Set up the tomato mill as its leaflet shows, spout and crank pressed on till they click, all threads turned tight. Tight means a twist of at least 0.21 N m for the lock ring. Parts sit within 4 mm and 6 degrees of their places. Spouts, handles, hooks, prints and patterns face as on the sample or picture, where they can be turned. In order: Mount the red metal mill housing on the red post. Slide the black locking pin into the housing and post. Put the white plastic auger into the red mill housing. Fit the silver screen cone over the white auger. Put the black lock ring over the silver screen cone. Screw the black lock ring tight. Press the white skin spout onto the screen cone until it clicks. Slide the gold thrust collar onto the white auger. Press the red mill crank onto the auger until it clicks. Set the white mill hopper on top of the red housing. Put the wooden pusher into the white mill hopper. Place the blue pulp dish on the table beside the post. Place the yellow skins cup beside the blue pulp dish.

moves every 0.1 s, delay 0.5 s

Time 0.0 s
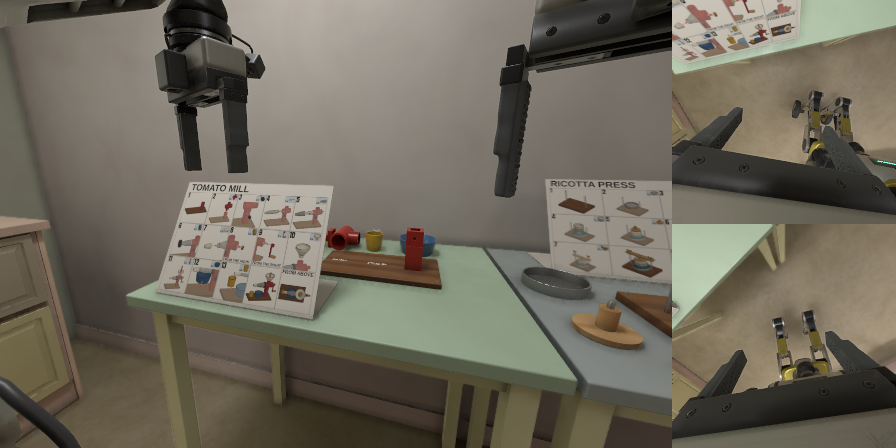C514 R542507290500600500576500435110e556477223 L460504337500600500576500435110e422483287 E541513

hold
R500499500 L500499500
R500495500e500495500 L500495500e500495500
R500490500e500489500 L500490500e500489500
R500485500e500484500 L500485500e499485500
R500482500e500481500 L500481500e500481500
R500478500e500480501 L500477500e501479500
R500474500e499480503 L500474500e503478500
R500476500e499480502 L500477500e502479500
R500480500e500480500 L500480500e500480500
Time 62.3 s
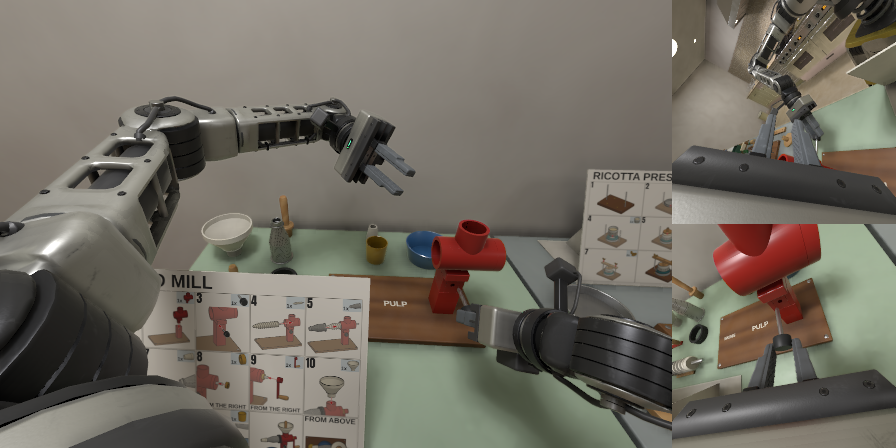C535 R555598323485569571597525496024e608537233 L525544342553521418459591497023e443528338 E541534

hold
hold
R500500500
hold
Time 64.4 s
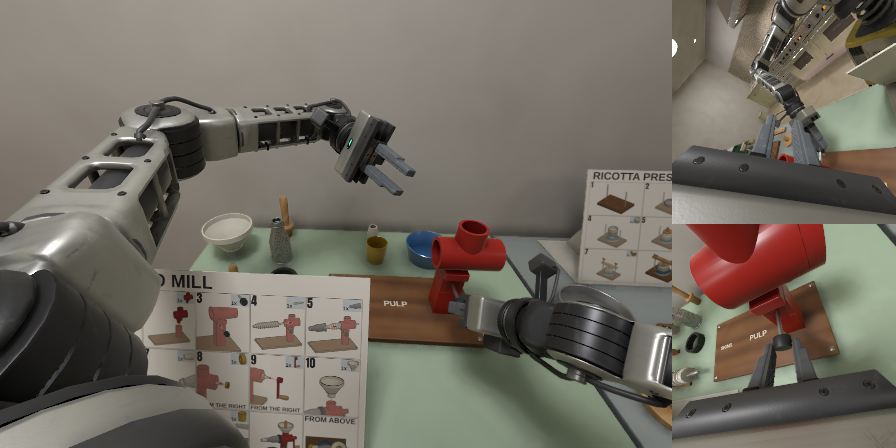C535 R555601331485569571596526495024e605539238 L525544342553521418459591497023e443528338 E541534

R501500509
R501500507
R500500505
R500500504
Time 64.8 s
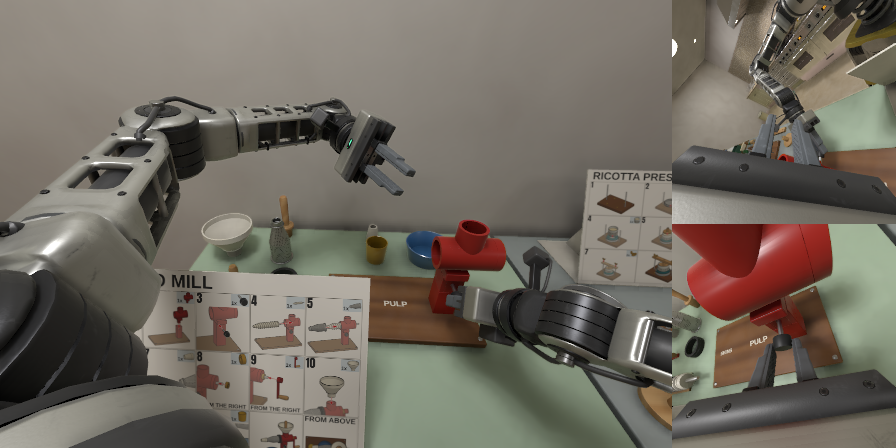C535 R555601335485569571596526495024e603538241 L525544342553521418459591497023e443528338 E541534

hold
hold
hold
R500500500500500500517 L494501499503500499500
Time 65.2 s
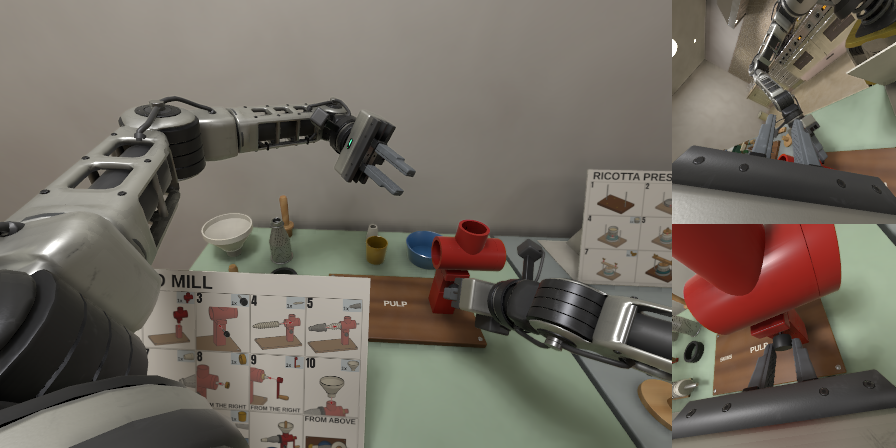C535 R556601339485569571596526495024e600538243 L525544342553521418459591497023e443528338 E541534

R501499499 L488503499507500497500
R502493493 L477508499511500494500
R503487487 L467516499515500493500
R503482482 L459521499518500492500
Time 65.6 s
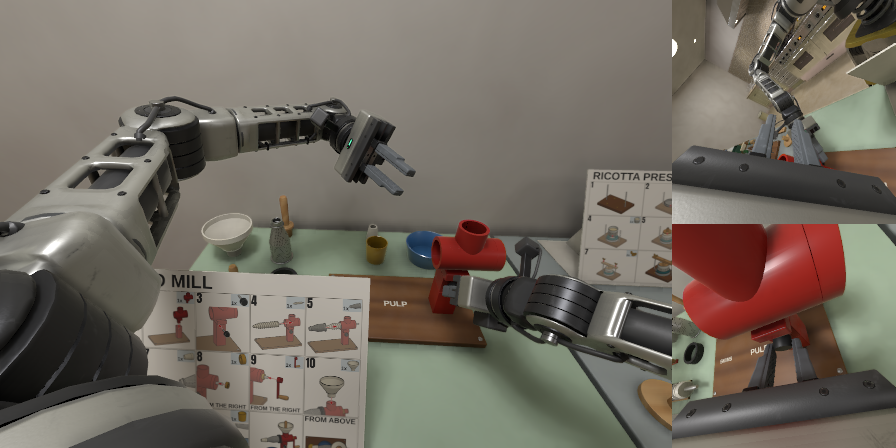C535 R555601341485569571596526495024e600538244 L525544342553521418459591497023e443528338 E541534

R505481478499501500500 L455523498518500492500
R514481474495507502500 L453525498518500492500
R523483469491513504500e513477477 L453526497519501492540
R530484465489516505500 L454526497519501491540
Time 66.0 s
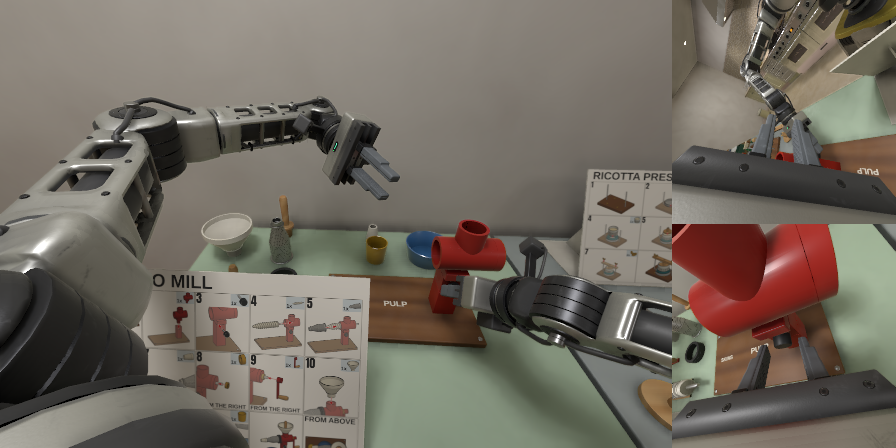C535 R556599338485569571596526495041e601537243 L517547342555528421465593509023e436528336 E541534

R534486462487518506500 L455526497520500491536
R536487462486520506500 L456527497521500491500
R536486462486520506500 L456527497521501491500e469515459
R535486462486520506500 L456529497520501491500
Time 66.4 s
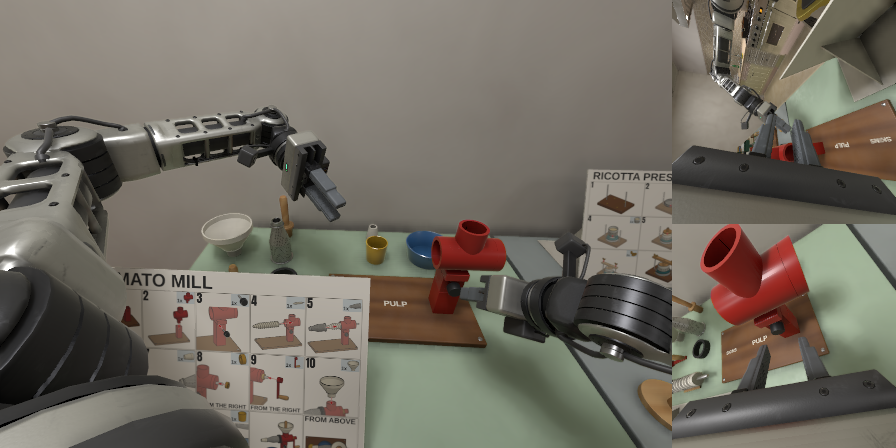C535 R561591328488572569595528487041e606531235 L497558341559542432476590535023e418532327 E541534

R536487461485521506500 L457530498520501491500
R536487461485521507500e503487475 L458530500519500492500
R535486461485521507500 L458530502518500492500
R535486461485521506500 L458531504517500493500
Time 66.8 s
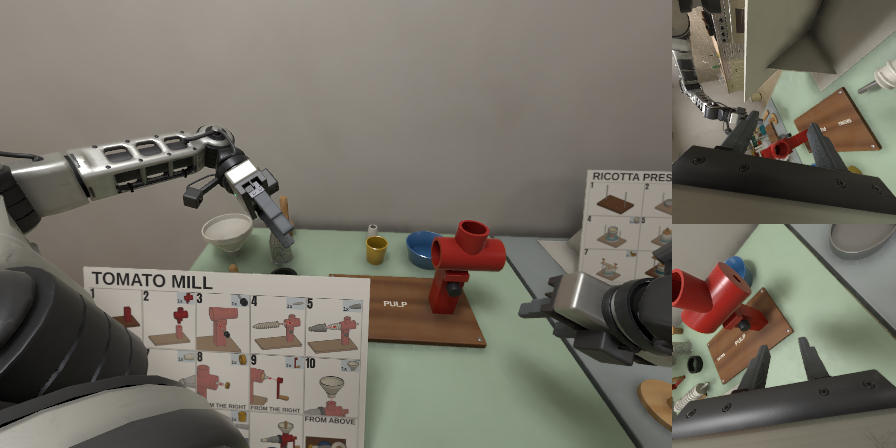C535 R576584312500583556585530456041e612522223 L477570339566553447488577562068e401537312 E541534

R535486461486520506500 L459532504516500493500e495515478
R534486462486519506500 L460532505516501493500
R531487465487518505500 L461533505516501493500
R525489471489516505500 L464532505516500493500
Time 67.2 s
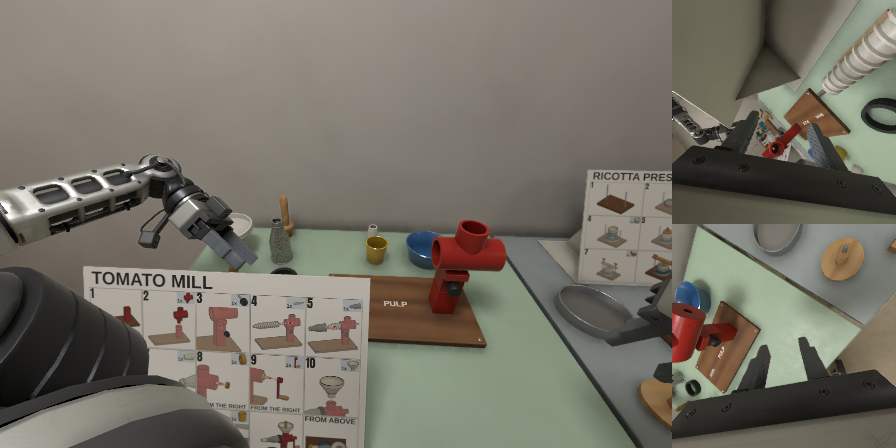C535 R592578295505593536564524427041e615516210 L458582338573558464497556583068e391543294 E541534

R520491476490513504500 L469530505517500493500
R515493483493509503500e499496496 L480525504516500494500
R510495489496505501500e499496496 L491519503514500495500
R506497494498502500500e499497497 L501513502509500497500
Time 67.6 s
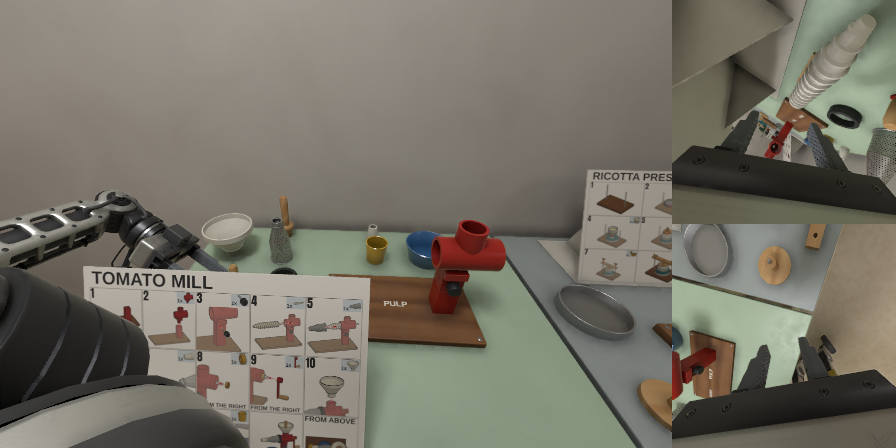C535 R607572278504599514537511408041e616514200 L440597340579556478502534594068e388549283 E541534

R503499497499501500500 L507509500504500498500
L507505500
L503502500501500500500
hold
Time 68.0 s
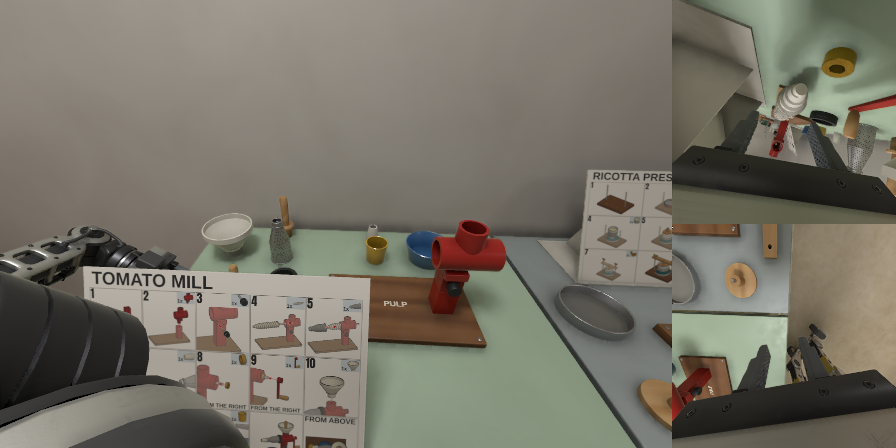C535 R615568269500600501521501402041e616513196 L429609342585552491504510599068e389556279 E541534

L500500500
hold
hold
L508504500
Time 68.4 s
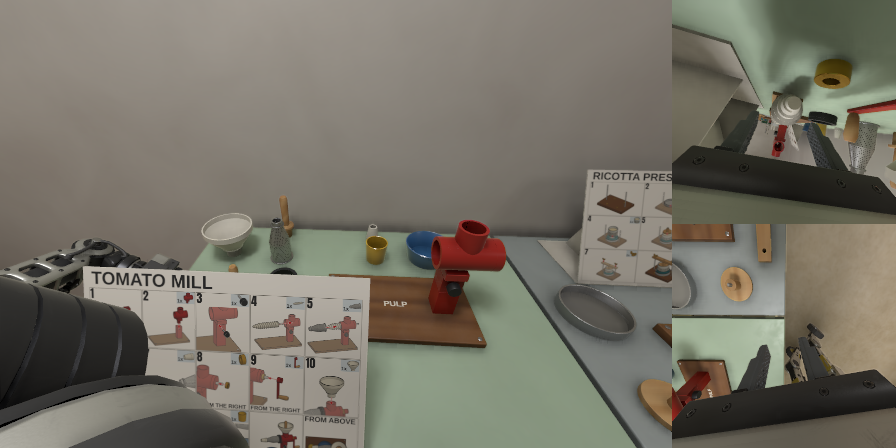C535 R616568268500600500519500402041e615512195 L431612342587550494505503600068e390560278 E541534

L515508499501500500500e503509498
L519511498
L520511499501500499500
L519510499
L515508499
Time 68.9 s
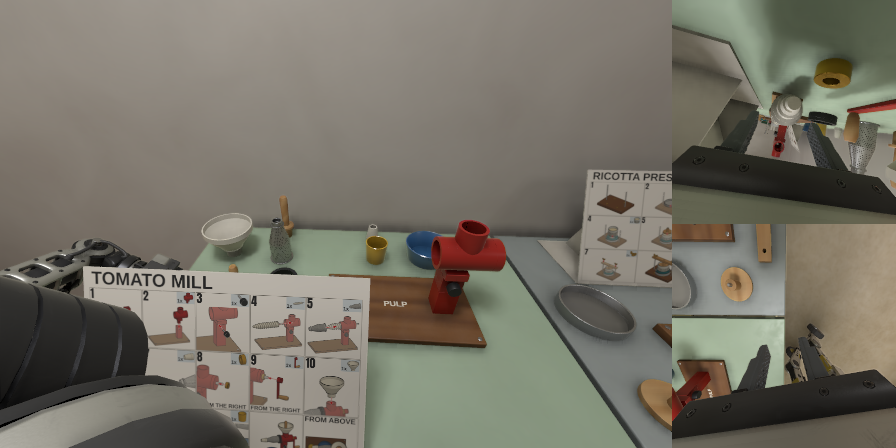C535 R616568268500600500519500402041e615512196 L431613342586550495504503600068e390560278 E541534

L508505499
hold
L500500500
L500500500500500500460
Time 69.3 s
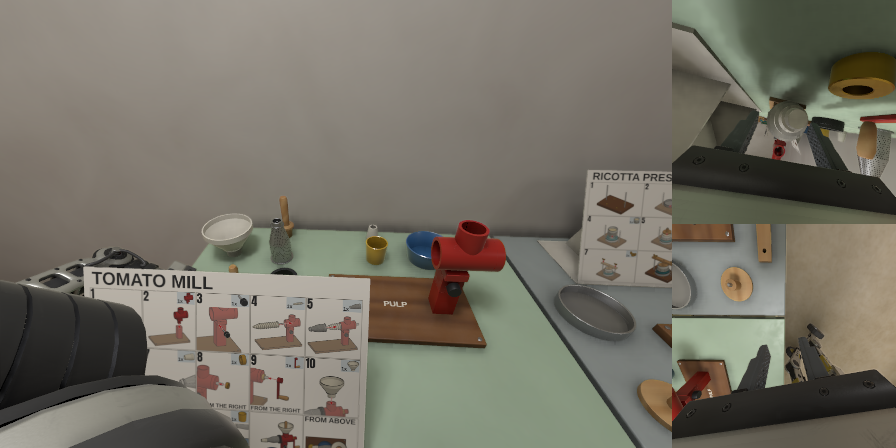C535 R616568268500600500519500402041e615512196 L440617342587549495505502600068e392564277 E541534

L500500500500500500460
L500500500500500500460
L500500500500500500490
L500500500500500500490
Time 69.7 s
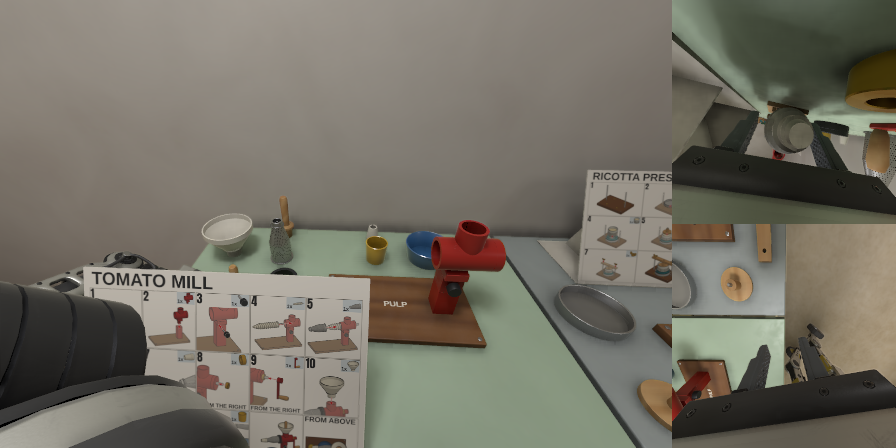C535 R616568268500600500519500402041e615512196 L443619341587549495505502600068e392565277 E541534

L500500500500500500490
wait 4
Le498494502
Le495484507
Le494478511
Le495478512
L499499500e496477513
